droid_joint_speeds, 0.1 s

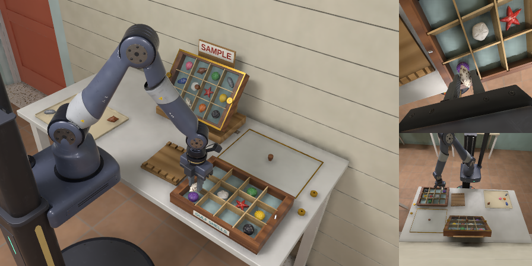R joints 55 45 101 1 34 -52, 294 -325 890, 1 1 -100, -6 -100 -1, 27. Torso joints 575. Base. Camera -460 -880 1840, 64 47 -61, 61 -79 3

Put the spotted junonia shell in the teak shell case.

[0.23, 0.28, -0.57, 0.00, 0.29, -0.23, 0.79, 0.000, 0.000, 0.000, 0.00]
